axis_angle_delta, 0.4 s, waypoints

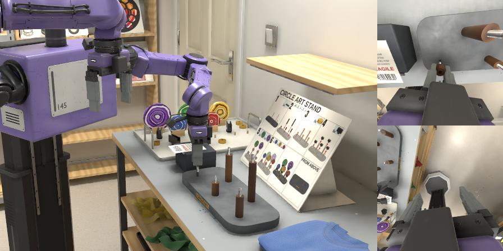R 404 -129 358, 0 0 -100, 0 -100 0, 94. L 389 249 85, 0 0 -100, 69 -73 0, 21. Base. Camera 1250 -943 665, -57 76 -30, 80 60 0

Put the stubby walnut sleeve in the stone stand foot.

right position: 0.0 0.0 0.0
left position: 0.0 0.0 -0.5; rotation: 0.06 -1.00 0.00 0.1; gripper: 1.3
